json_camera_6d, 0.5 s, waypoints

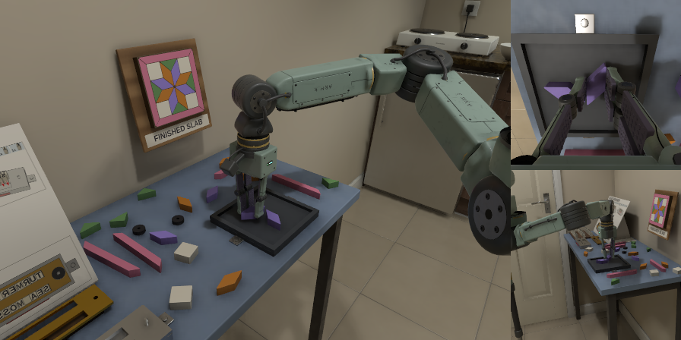R -7 79 768, -2 88 48, -78 -31 54, 24. Base. Camera 486, 2 -88 -48
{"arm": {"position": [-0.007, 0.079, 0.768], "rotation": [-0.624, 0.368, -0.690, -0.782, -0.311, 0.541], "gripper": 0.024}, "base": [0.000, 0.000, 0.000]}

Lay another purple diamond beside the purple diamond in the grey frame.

{"arm": {"position": [-0.007, 0.086, 0.773], "rotation": [-0.624, 0.368, -0.689, -0.781, -0.312, 0.541], "gripper": 0.018}, "base": [0.000, 0.000, 0.000]}
